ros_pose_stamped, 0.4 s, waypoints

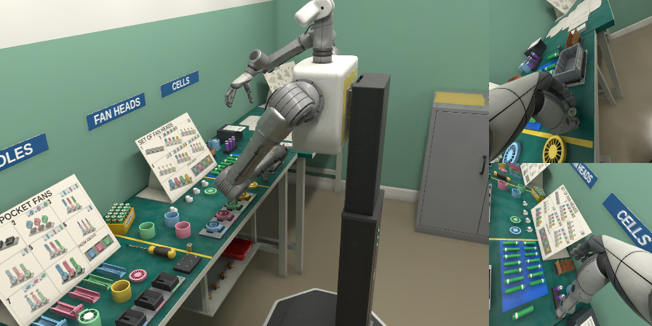R 572 -499 288, 0 0 -100, 71 71 0, 104, tips 9 -10 133, 25 112 135, 6 113 135, -11 113 131. L 354 -248 27, -1 0 -100, -50 87 0, 22, tips 15 -32 134, 26 -70 135, 7 -69 135, -11 -43 71. Base. Camera -268 1404 863, 37 -84 -40, -92 -39 -4
right_pose: {position: {x: 0.5717, y: -0.4991, z: 0.2876}, orientation: {x: -0.382, y: -0.924, z: -0.001, w: 0.001}}
right_gripper: {position: 0.1037}
right_thumb: {thumb_x: 0.0088, thumb_y: -0.0100, thumb_z: 0.1331}
right_index: {index_x: 0.0249, index_y: 0.1123, index_z: 0.1349}
right_middle: {middle_x: 0.0065, middle_y: 0.1127, middle_z: 0.1353}
right_ring: {ring_x: -0.0113, ring_y: 0.1131, ring_z: 0.1313}
left_pose: {position: {x: 0.3542, y: -0.2480, z: 0.0271}, orientation: {x: 0.259, y: -0.966, z: 0.000, w: 0.003}}
left_gripper: {position: 0.0215}
left_thumb: {thumb_x: 0.0154, thumb_y: -0.0317, thumb_z: 0.1343}
left_index: {index_x: 0.0259, index_y: -0.0697, index_z: 0.1353}
left_middle: {middle_x: 0.0071, middle_y: -0.0691, middle_z: 0.1352}
left_ring: {ring_x: -0.0108, ring_y: -0.0435, ring_z: 0.0710}
base: {forward: 0.0000, left: 0.0000, turn_left: 0.000}

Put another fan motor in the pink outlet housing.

right_pose: {position: {x: 0.5717, y: -0.4993, z: 0.2875}, orientation: {x: -0.382, y: -0.924, z: -0.001, w: 0.002}}
right_thumb: {thumb_x: 0.0088, thumb_y: -0.0099, thumb_z: 0.1331}
right_index: {index_x: 0.0249, index_y: 0.1122, index_z: 0.1349}
right_middle: {middle_x: 0.0065, middle_y: 0.1127, middle_z: 0.1354}
right_ring: {ring_x: -0.0114, ring_y: 0.1130, ring_z: 0.1314}
left_pose: {position: {x: 0.3543, y: -0.2479, z: 0.0272}, orientation: {x: 0.259, y: -0.966, z: 0.000, w: 0.003}}
left_gripper: {position: 0.0000}
left_thumb: {thumb_x: 0.0165, thumb_y: -0.0370, thumb_z: 0.1344}
left_index: {index_x: 0.0259, index_y: -0.0635, index_z: 0.1353}
left_middle: {middle_x: 0.0071, middle_y: -0.0626, middle_z: 0.1353}
left_ring: {ring_x: -0.0109, ring_y: -0.0442, ring_z: 0.0705}
